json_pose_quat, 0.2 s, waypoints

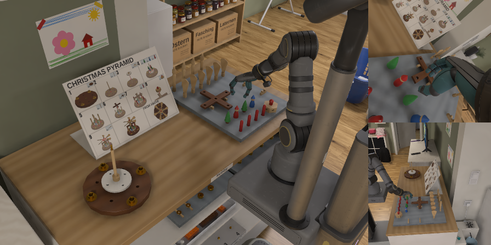R 430 -177 113, 11 5 -99, 90 43 12, 36, tips 13 15 105, 20 64 105, 5 63 106. Base. Camera -308 861 971, 56 -54 -63, -69 -72 1
{"arm": {"position": [0.430, -0.177, 0.113], "rotation": [0.031, 0.533, 0.844, 0.049], "gripper": 0.036, "thumb": [0.013, 0.015, 0.105], "index": [0.020, 0.064, 0.105], "middle": [0.005, 0.063, 0.106]}, "base": [0.000, 0.000, 0.000]}

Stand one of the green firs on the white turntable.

{"arm": {"position": [0.411, -0.201, 0.097], "rotation": [0.004, 0.498, 0.867, 0.003]}}
